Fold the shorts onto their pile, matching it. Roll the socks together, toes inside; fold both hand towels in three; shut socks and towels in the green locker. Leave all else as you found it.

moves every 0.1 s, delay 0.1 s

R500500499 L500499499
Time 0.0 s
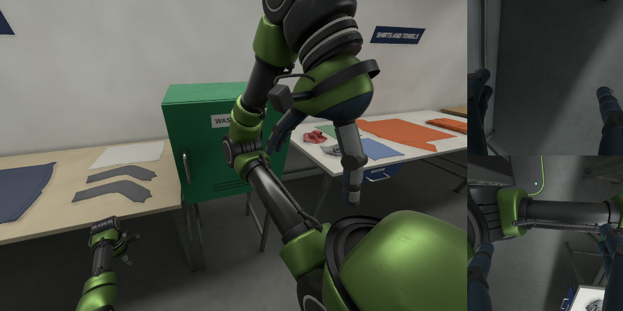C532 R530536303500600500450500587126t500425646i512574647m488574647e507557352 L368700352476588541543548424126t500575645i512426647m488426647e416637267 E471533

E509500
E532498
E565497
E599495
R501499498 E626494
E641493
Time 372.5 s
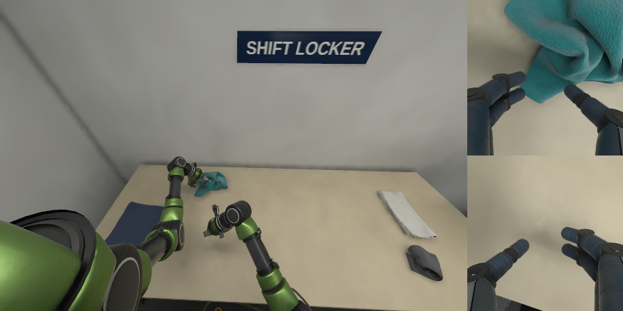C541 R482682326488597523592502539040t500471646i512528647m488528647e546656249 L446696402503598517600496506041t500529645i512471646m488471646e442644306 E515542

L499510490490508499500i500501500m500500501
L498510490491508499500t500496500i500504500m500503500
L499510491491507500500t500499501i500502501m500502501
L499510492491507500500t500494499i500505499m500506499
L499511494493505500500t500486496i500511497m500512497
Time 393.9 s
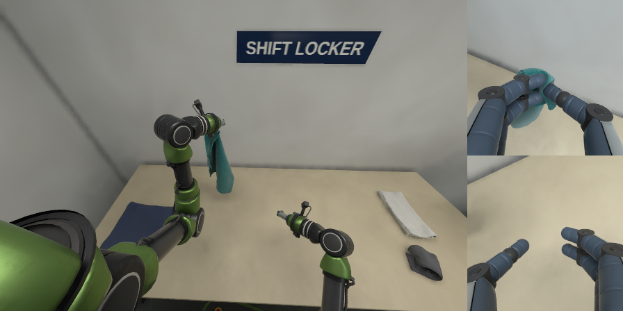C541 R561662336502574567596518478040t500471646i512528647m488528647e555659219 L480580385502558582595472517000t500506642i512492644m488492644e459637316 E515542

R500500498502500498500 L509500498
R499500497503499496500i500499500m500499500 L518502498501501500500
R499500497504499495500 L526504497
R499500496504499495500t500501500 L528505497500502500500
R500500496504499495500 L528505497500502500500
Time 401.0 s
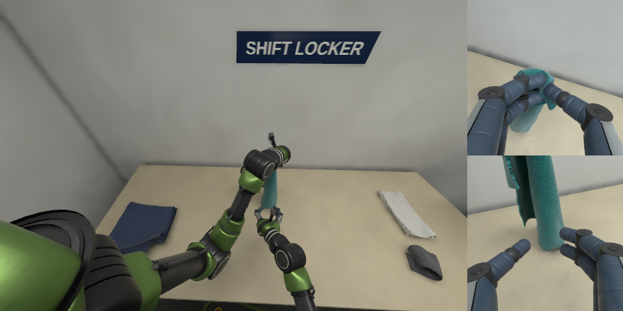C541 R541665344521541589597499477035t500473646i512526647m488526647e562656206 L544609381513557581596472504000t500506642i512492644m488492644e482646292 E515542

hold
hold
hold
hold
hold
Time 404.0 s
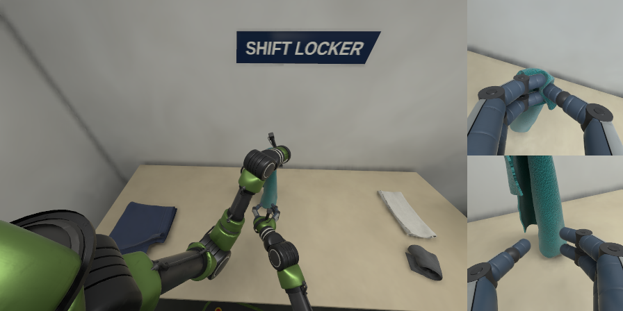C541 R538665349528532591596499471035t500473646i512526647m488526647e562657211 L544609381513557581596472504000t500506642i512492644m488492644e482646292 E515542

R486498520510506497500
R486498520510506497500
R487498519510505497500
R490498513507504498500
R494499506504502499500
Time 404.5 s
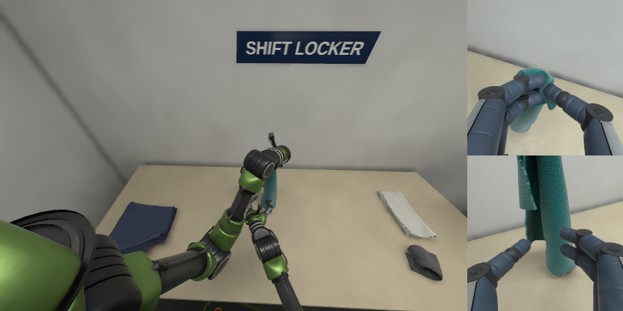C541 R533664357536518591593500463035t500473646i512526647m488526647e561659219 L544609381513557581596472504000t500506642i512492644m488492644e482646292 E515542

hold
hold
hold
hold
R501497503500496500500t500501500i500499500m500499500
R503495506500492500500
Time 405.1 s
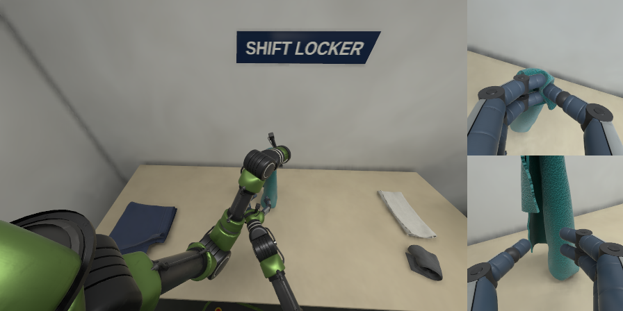C541 R532664358537517591593500463035t500473646i512526647m488526647e561659220 L544609381513557581596472504000t500506642i512492644m488492644e482646292 E515542

R504492509500489500500t500504499i500497499m500496499
R504491510500488500500t500502500i500498500m500498500
R503490511500487500500t500504499i500497499m500497499
R503489511500487500500t500501500i500498500m500499500
R503489511501487500500t500503499i500498499m500497499
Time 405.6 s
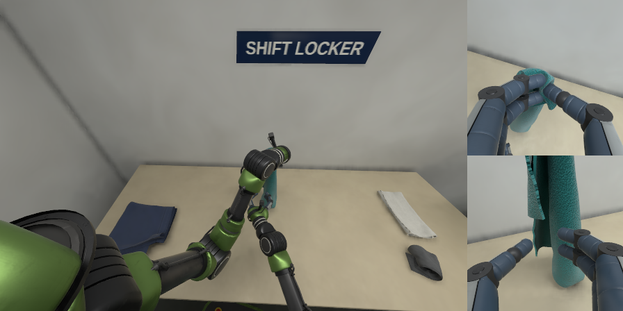C541 R534661362522518596597500477028t500477645i512523646m488522646e559659221 L544609381513557581596472504000t500506642i512492644m488492644e482646292 E515542

R503490511501487500500t500501501i500499501m500499501
R503491510500488500500t500503500i500498500m500498500
R503492510500488500500t500500501i500499501m500500501
R502493510500491500500t500499500
R501495511500494500500
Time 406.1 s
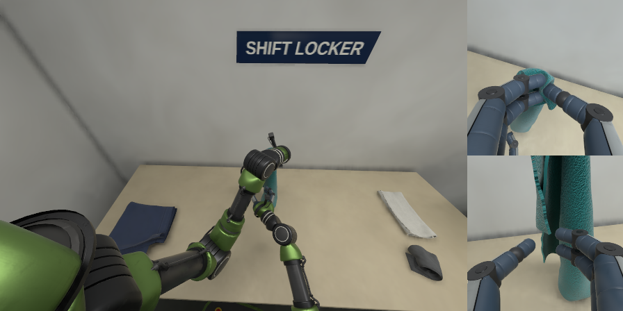C541 R535658367505518598600500495025t500479645i512521647m488521647e558659226 L544609381513557581596472504000t500506642i512492644m488492644e482646292 E515542

R500497511500496500500
R500497511
R500498511500498500500
R500498510500498500500
R500499511500497500500
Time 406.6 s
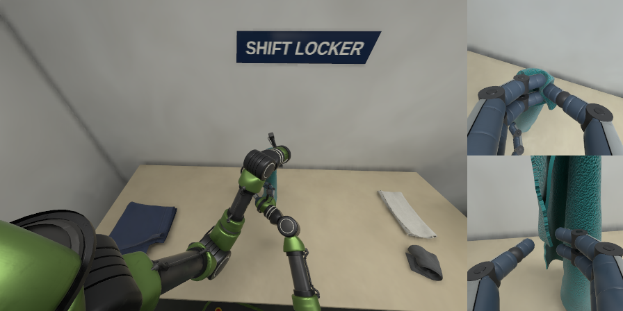C541 R535656372500518598600500500026t500478645i512521647m488521647e557659232 L544609381513557581596472504000t500506642i512492644m488492644e482646292 E515542

R500499510
R500498511500498500500
R500498510500498500500
R500498507
hold
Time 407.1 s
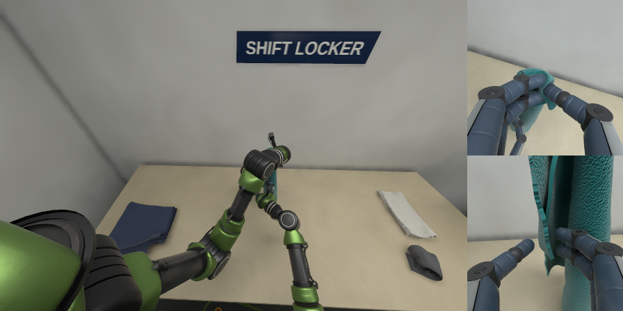C541 R535656376496518598600500504026t500478645i512521647m488521647e557659237 L544609381513557581596472504000t500506642i512492644m488492644e482646292 E515542

hold
hold
Rt500504500i500495499m500495499
Ri500494499m500494499
Rt500505500i500495500m500494500
Rt500505500i500496500m500495500
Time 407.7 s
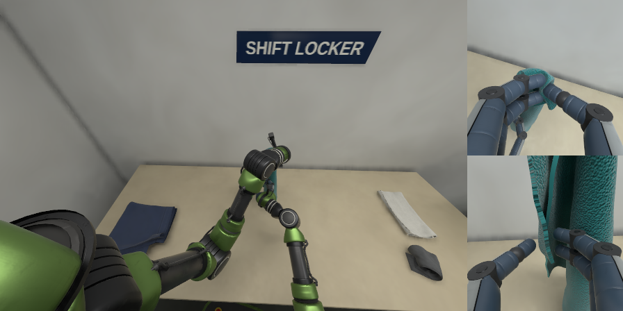C541 R535656377496518598600500504018t500481645i512517646m488517646e557659237 L544609381513557581596472504000t500506642i512492644m488492644e482646292 E515542

Rt500505500i500496500m500495500
Rt500505500i500495500m500495500
Rt500505500i500495500m500495500
Rt500505500i500495500m500495500
Rt500505500i500495500m500495500
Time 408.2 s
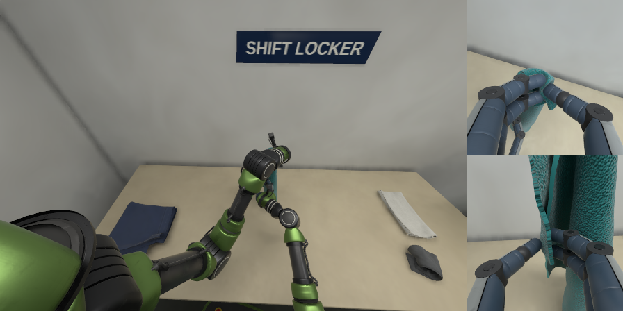C541 R535656377496518598600500504004t500489645i512510647m488510647e557659237 L544609381513557581596472504000t500506642i512492644m488492644e482646292 E515542

Rt500505500i500495500m500495500
Rt500505500i500495500m500495500
Rt500506500i500494500m500494500
Rt500502499i500493499m500493499
Rt500508496i500493497m500492497
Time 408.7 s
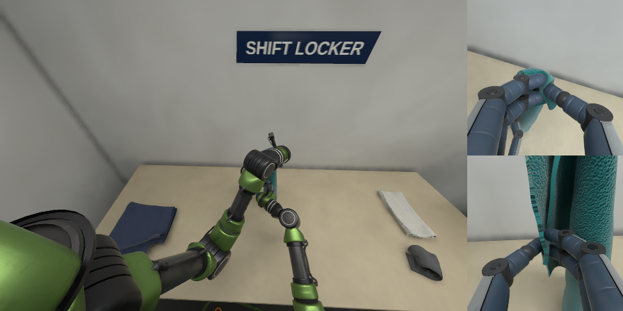C541 R535656377496518598600500504000t500492647i512507648m488507649e557659237 L544609381513557581596472504000t500506642i512492644m488492644e482646292 E515542

Rt500518491i500486493m500485493
Rt500526486i500481490m500480489
Rt500527484i500480489m500479488
Rt500526485
hold
Rm500480489
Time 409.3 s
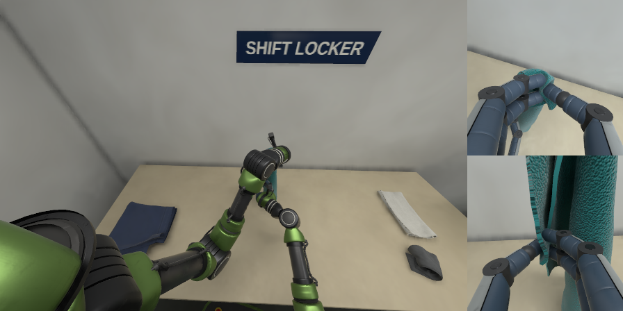C541 R535656377496518598600500504000t500493646i512504647m488504647e557659237 L544609381513557581596472504000t500506642i512492644m488492644e482646292 E515542

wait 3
R499498499 L499498499
R499493499e500494501 L499493499e500493501
R499486499e500486501 L499485499e500485501
R499477499e500478501 L500476498e501477501
R499470499e500474502 L500470498e502472503
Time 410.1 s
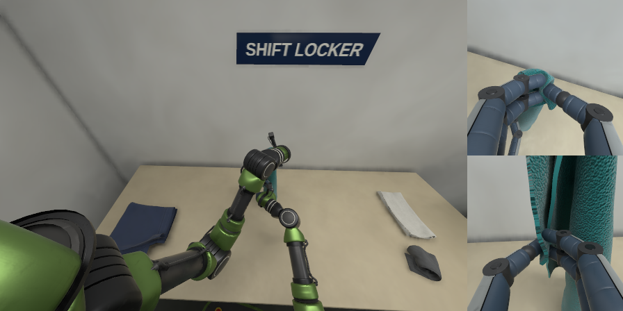C541 R535656377496518598600500504000t500493646i512504647m488504647e557659237 L544609381513557581596472504000t500506642i512492644m488492644e482646292 E515542

R499467499e500473502 L500467498e503470504
R500468499e500473502 L499469499e502471503
R500471499e500473501 L499471499e501472502
R500473499e500473501 L499473499e500473501
R499473499e500473501 L499473499e500473501
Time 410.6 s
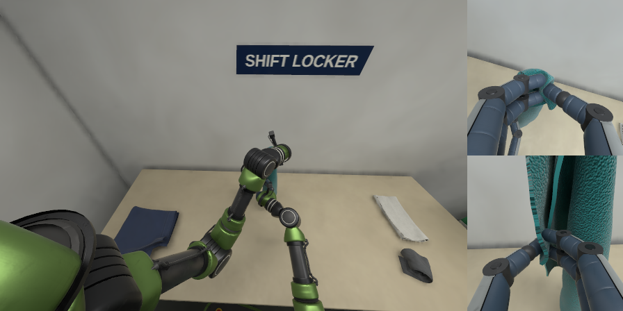C541 R535654377496518598600500504000t500493646i512504647m488504647e557659238 L544607381513557581596472504000t500506642i512492644m488492644e483645292 E515542

R499473499e500473501 L499473499e500473501
R499472499e500473501 L499472498e500473501
R499472499e500473501 L499472498e500472501
R499473499e500473501 L499473498e500473501
R499474499e500473501 L499474499e500473501
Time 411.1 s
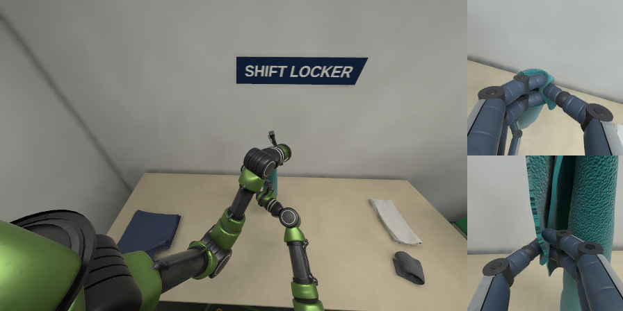C541 R535654377496518598600500504000t500493646i512504647m488504647e557659238 L544607381513557581596472504000t500506642i512492644m488492644e483645292 E515542

R500475499e500473501 L499475499e499474500
R500479499e500473500 L499479499e497475498
R500486498e500480500 L499486499e498482498
hold
hold
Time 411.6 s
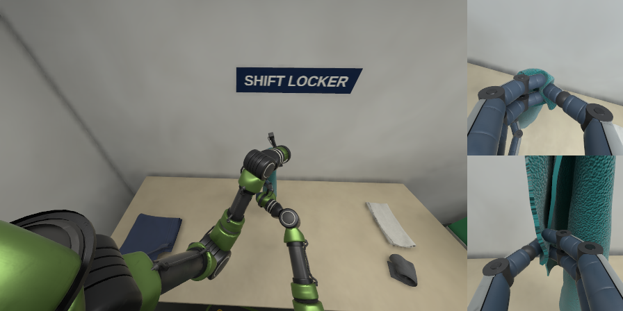C541 R535656377496518598600500504000t500493646i512504647m488504647e557659237 L544609381513557581596472504000t500506642i512492644m488492644e482646291 E515542

hold
L500498499
hold
R499498497 L500499498499500500500
R500498489497500500500 L499502499497498500500
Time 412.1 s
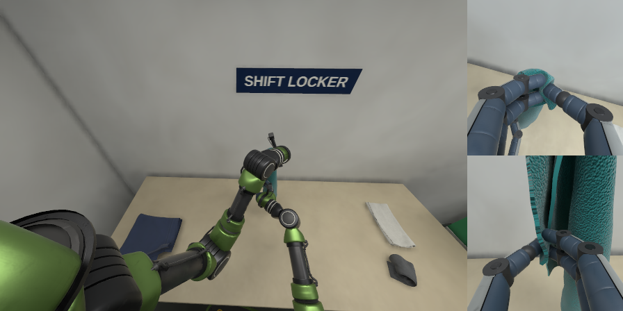C541 R535656377496518598600500504000t500493646i512504647m488504647e557659237 L544609381513557581596472504000t500506642i512492644m488492644e482646291 E515542

R500498481493500499500 L500506500495497501500
R501498475491501499500 L500509501494496502500
R501498473490501499500 L500510501493495502500
R501498472490501500500 L500510501492495502500
R501497472489501500500 L500510501492495501500
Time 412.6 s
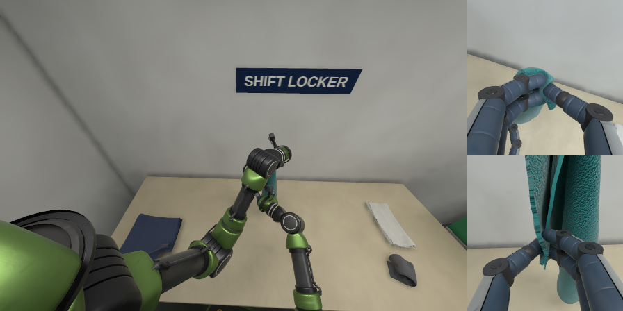C541 R536656368497529596600500503000t500493646i512504647m488504647e557659231 L544613382508564576596475512000t500506642i512492644m488492644e484645293 E515542

R501497472489501500500 L500510501492495501500
R501496473489501499500 L500512501493495502500
R501495474489501499500 L499513501492497502500
R502492474488501500500 L500514501491498501500
R503490475487502500500 L499515502490500500500
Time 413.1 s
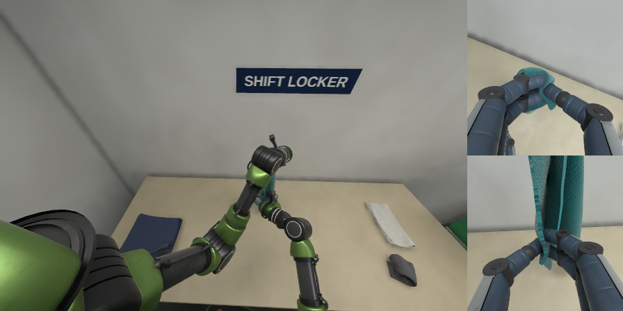C541 R537655357498544590600500502000t500493646i512504647m488504647e557659226 L545619383502573568596479520000t500506642i512492644m488492644e486643295 E515542

R504489475486502500500 L499516502490500500500
R504489475486503500500 L499517502490500500500
R504489476486502500500 L499517501490500500500
R504488477486503500500 L499517501490500500500
R504487479487502500500 L499515501491500500500
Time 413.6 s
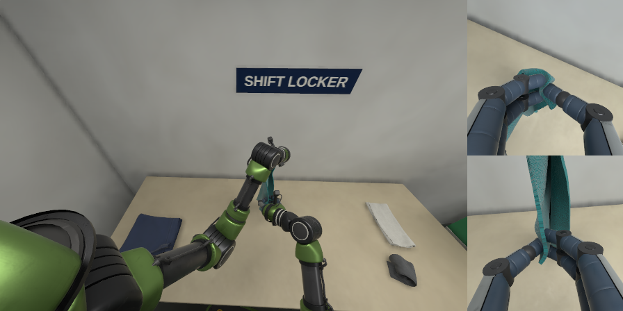C541 R539651347501561579600500499000t500493646i512504647m488504647e557659227 L545626383502582557596482523000t500506642i512492644m488492644e486641298 E515542

R504485481487502500500 L499514501491500500500
R504483484487501500500 L499512500491500500500
R505481487487500500500 L499511500491500500500
R505480490488500500500 L499510500491500500500
R505480491488500500500 L499510500491500500500
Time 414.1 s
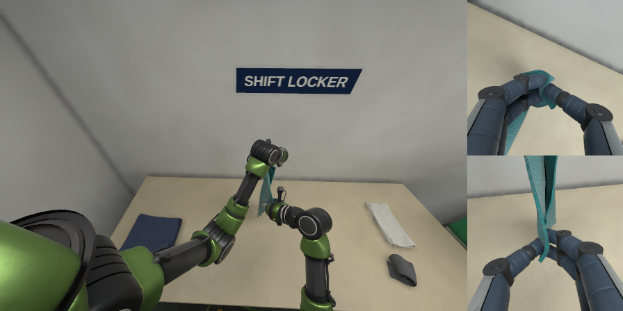C541 R541645340502574567600500498000t500493646i512504647m488504647e557659236 L545632384502589546596485525000t500506642i512492644m488492644e486640301 E515542

R504480491488500501500 L500510500491500500500
R504480490488500501500 L500510500491500501500
R504481490488500500500 L499509499492500501500
R503486493 L499506499494500500500
hold
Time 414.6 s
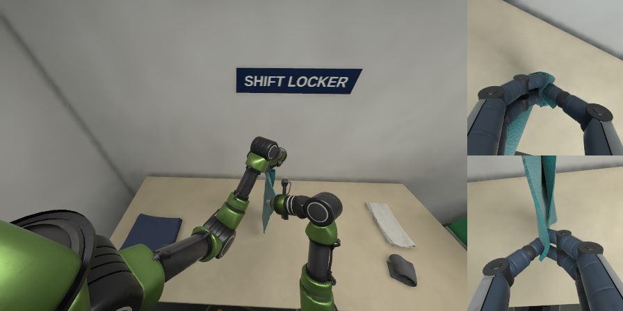C541 R543637337501584554600500498000t500493646i512504647m488504647e558656250 L545636383501594534596489527000t500506642i512492644m488492644e486638304 E515542

hold
hold
hold
hold
hold
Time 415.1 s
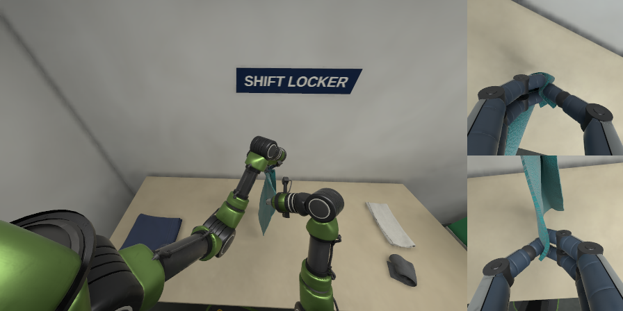C541 R543637336502585553600500498000t500493646i512504647m488504647e558656252 L545637383501594533596489527000t500506642i512492644m488492644e486638304 E515542

hold
hold
hold
hold
hold
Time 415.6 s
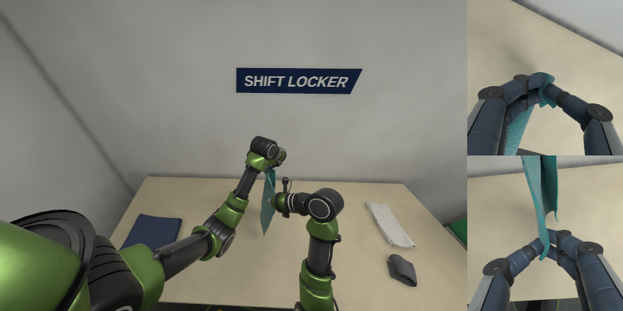C541 R543637336502585553600500498000t500493646i512504647m488504647e558656251 L545637383501594533596489527000t500506642i512492644m488492644e486637304 E515542

hold
hold
hold
hold
hold
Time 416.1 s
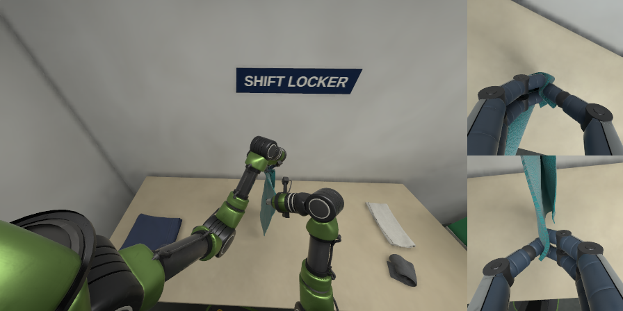C541 R543637336502585553600500498000t500493646i512504647m488504647e558656251 L545637383501594533596489527000t500506642i512492644m488492644e486637304 E515542

hold
hold
hold
hold
hold
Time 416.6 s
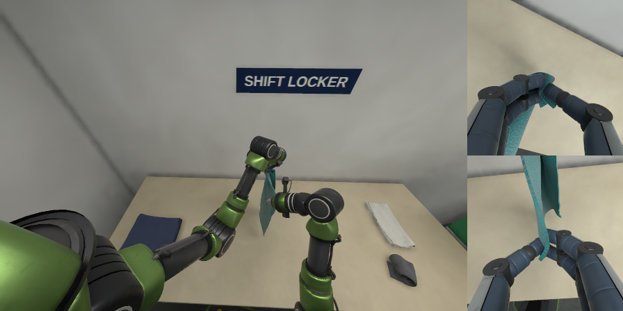C541 R543637336502585553600500498000t500493646i512504647m488504647e558656251 L545637383501594533596489527000t500506642i512492644m488492644e486637304 E515542

hold
hold
hold
hold
hold
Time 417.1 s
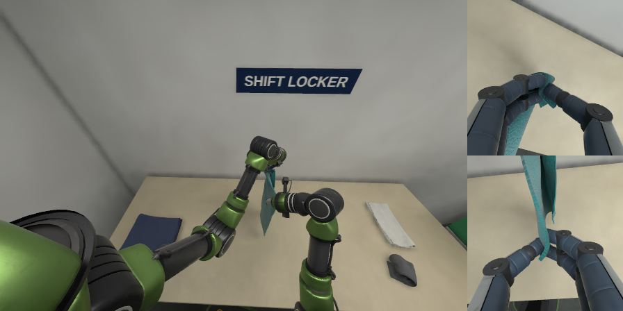C541 R543637336502585553600500498000t500493646i512504647m488504647e558656251 L545637383501594533596489527000t500506642i512492644m488492644e486637304 E515542

hold
hold
hold
hold
hold
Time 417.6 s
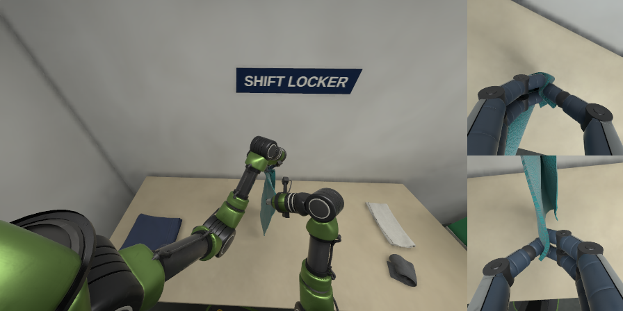C541 R543637336502585553600500498000t500493646i512504647m488504647e558656251 L545637383501594533596489527000t500506642i512492644m488492644e486637304 E515542

hold
hold
hold
hold
hold
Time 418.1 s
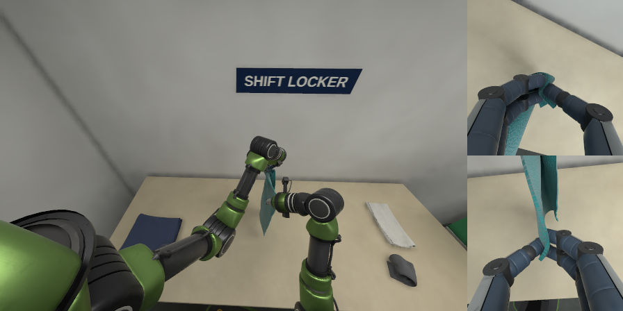C541 R543637336502585553600500498000t500493646i512504647m488504647e558656251 L545637383501594533596489527000t500506642i512492644m488492644e486637304 E515542

hold
hold
hold
hold
hold
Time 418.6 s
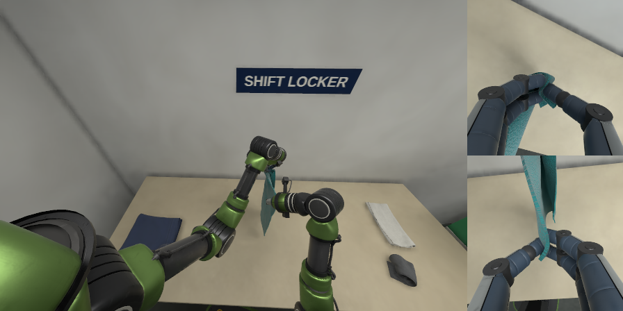C541 R543637336502585553600500498000t500493646i512504647m488504647e558656251 L545637383501594533596489527000t500506642i512492644m488492644e486637304 E515542

hold
hold
hold
hold
hold
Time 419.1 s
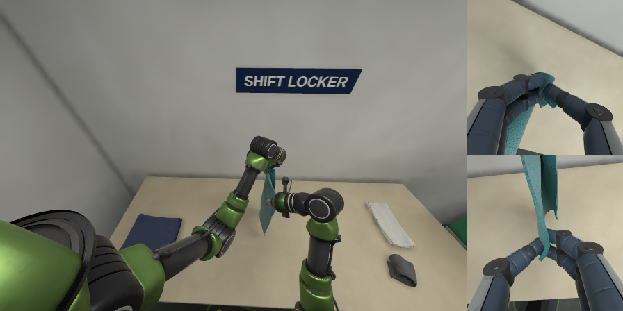C541 R543637336502585553600500498000t500493646i512504647m488504647e558656251 L545637383501594533596489527000t500506642i512492644m488492644e486637304 E515542

hold
hold
hold
hold
hold
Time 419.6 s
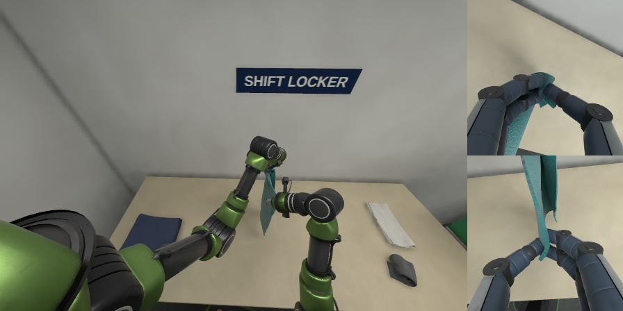C541 R543637336502585553600500498000t500493646i512504647m488504647e558656251 L545637383501594533596489527000t500506642i512492644m488492644e486637304 E515542

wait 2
R512501496502500500500 L512501498501498499500
R525504494504500500500 L525503496502495498500
R536505493506500500500 L536505493503493497500
R540506492507500500500 L540506492503493497500
R541506492508500500500 L541505492503493497500
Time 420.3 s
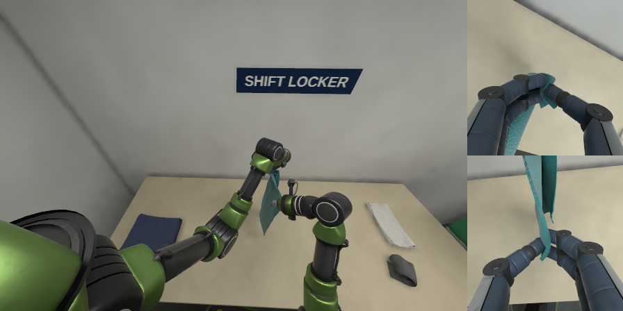C541 R551638335501582557600500498000t500493646i512504647m488504647e561657246 L553638382501594535594487532000t500506642i512492644m488492644e491637302 E515542

R540506492508500500500 L540505493503493497500
R539505493508500500500 L539505493503492497500
R537506493507500500500 L537506493503492497500
R532507494507501499500 L532507494503492497500
R525509494506501499500 L525508494503493497500
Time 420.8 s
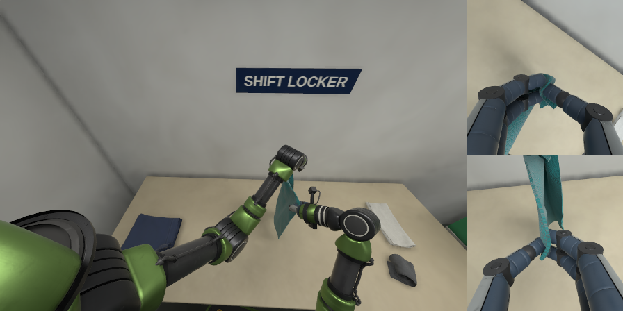C541 R568641333501575566600501498000t500494646i512504647m488504647e561659238 L569641380501592538589482542000t500506642i512492644m488492644e498633299 E515542

R511510495 L511510496502495497500
R497513497 L496513497500497498500
R481515498 L481516499499498498500
R471517500 L471517501
R466518500499500500500 L467518501498499499500
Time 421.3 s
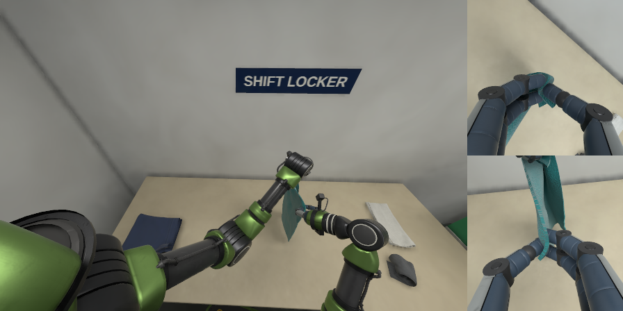C541 R569646332502573569600500497000t500494646i512504647m488504647e558659231 L571646379501592539586479547000t500506642i512492644m488492644e495636297 E515542

R466518500 L466518501498499500500
R466518499499500500500 L466519500498498500500
R467519499499500500500 L466519500498498500500
R466520499 L466519501498498499500
R467521500499499500500 L467520501498499499500
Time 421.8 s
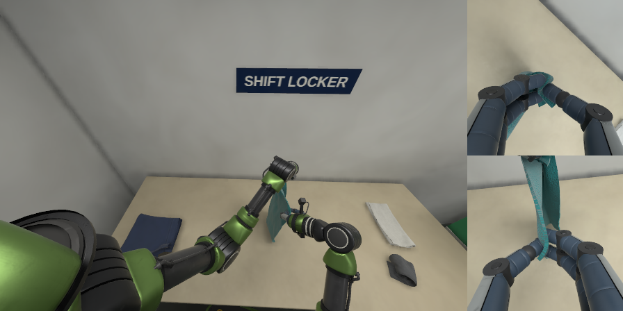C541 R556654333502574567600500497000t500494646i512504647m488504647e556659223 L557654380501593537585480549000t500506642i512492644m488492644e487643294 E515542

R467522500499499500500 L468523501498499499500
R468523500499500499500 L469524500497499498500
R470526500498500498500 L470526501497498497500
R471527500 L471527500497498496500
R471528500499500498500 L471528500497498496500
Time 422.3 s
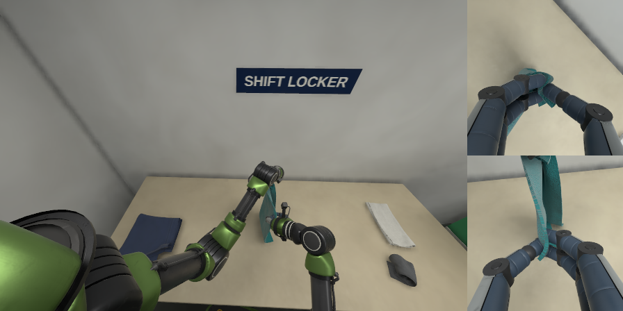C541 R544664333503575566600498497000t500494646i512504647m488504647e557659217 L545664380503594533583479552000t500506642i512492644m488492644e478648290 E515542

R471528500499500498500 L471528500498498496500
R471528499499500498500 L472528500498499497500
R471527500499500498500 L471528501498499497500
R472527500499500498500 L472528501497498497500
R472528500498500498500 L471528501497498496500
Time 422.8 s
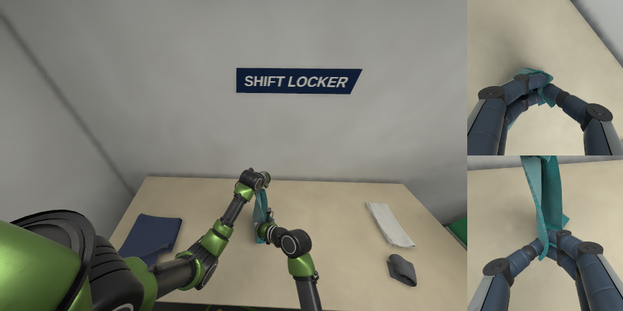C541 R532676334506576564600495497000t500494646i512504647m488504647e560658216 L533676381507595530581477554000t500506642i512492644m488492644e469653285 E515542

R472528500498499498500 L472528500497498496500
R472528500498499498500 L472528500497498496500
R471528499499500497500 L472528500497498496500
R472529499499500496500 L471529500497499495500
R471529499499500496500 L471529500498499495500
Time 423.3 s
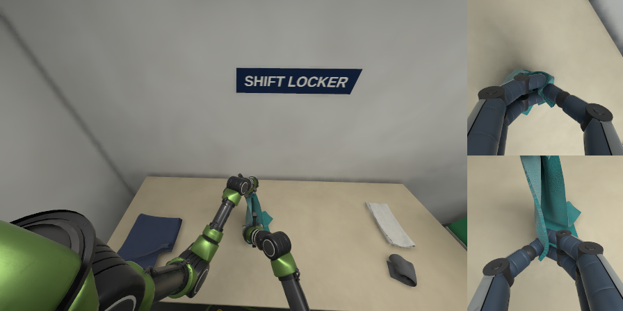C541 R521688334509578562600491497000t500494646i512504647m488504647e561659219 L522688381512596525578475557000t500506642i512492644m488492644e463655280 E515542

R472529500499500496500 L472529500498499494500
R472529500499500496500 L472529501497499494500
R472529500498500496500 L472529501497499494500
R472529500498500496500 L471529501497498495500
R472528500498500497500 L472529500497498495500
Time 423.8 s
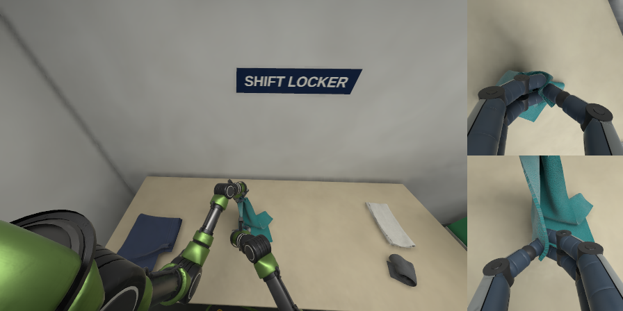C541 R509701334514578561599485497000t500494646i512504647m488504647e560659225 L511700381520596522575471559000t500506642i512492644m488492644e458656277 E515542

R472529500499500497500 L472529500497498495500
R472529499499500496500 L472530500497499494500
R472529499498500496500 L472529500497499494500
R472528499498500496500 L472529500497499494500
R472527500498500496500 L472528500497499494500
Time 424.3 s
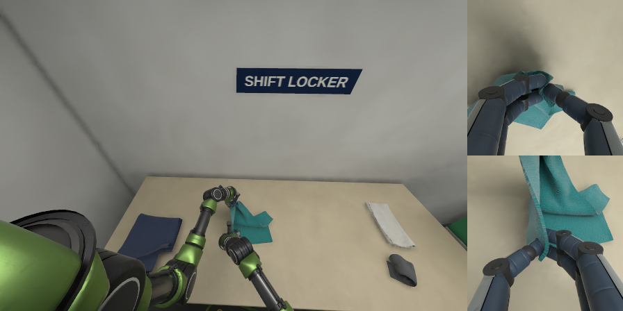C541 R498713335519579559598479497000t500494646i512504647m488504647e554659232 L499713382527595518571468562000t500506642i512492644m488492644e455657276 E515542

R473527500499500495500 L473527500498499493500
R473526500499500494500 L473526500498499492500
R474525499499500494500 L473525500498499492500
R474525500499500494500 L473525500498499492500
R474525500498500494500 L473525501497500492500
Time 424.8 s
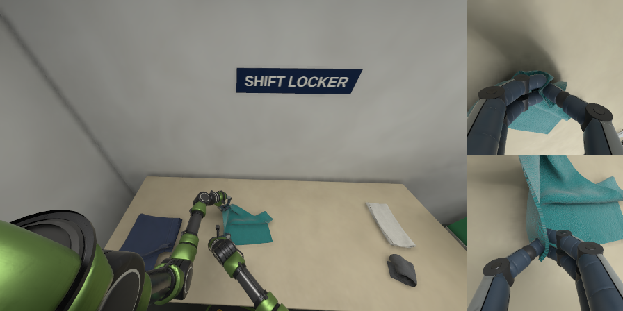C541 R487725335526578557596471497000t500494646i512504647m488504647e546657241 L488724382537592515567463565000t500506642i512493644m488492644e452656279 E515542

R473525500498500494500 L473525500497500492500
R473524500498500495500 L472524500497500492500
R472522500499500495500 L472522500498499493500
R471520499499500496500 L472521500498499494500
R471518499499500497500 L471519500498500495500
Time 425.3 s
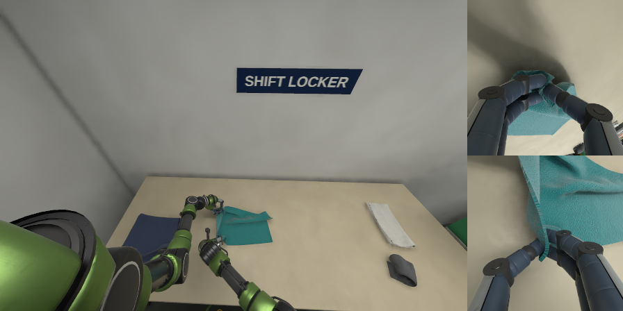C541 R476735335532577556593463497000t500494646i512504647m488504647e532652251 L477735382547587512562458566000t500506642i512493644m488492644e447653288 E515542

R472516499499500497500 L472517500498500496500
R481511499 L480511500
hold
hold
hold
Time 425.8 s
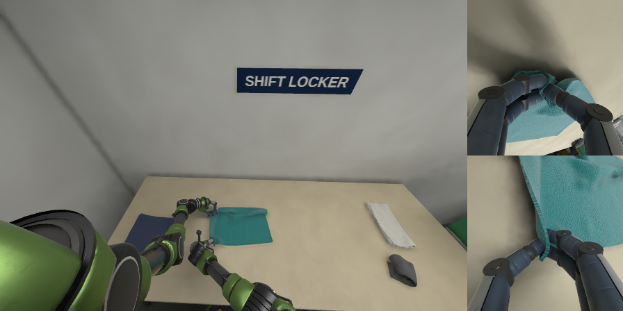C541 R467741335536576555591459497000t500494646i512504647m488504647e522646257 L469741382551585510560456567000t500506642i512493644m488492644e444650296 E515542

R501499499
hold
hold
R500499499
hold
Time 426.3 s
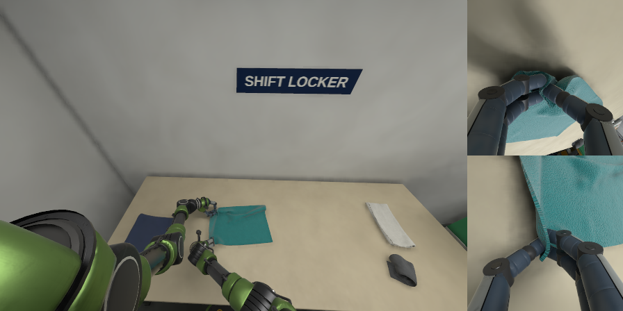C541 R467741335535576555591460498000t500494646i512504647m488504647e521646258 L468741382551585510560457567000t500506642i512493644m488492644e443649296 E515542

hold
L502498498
hold
hold
L501499499
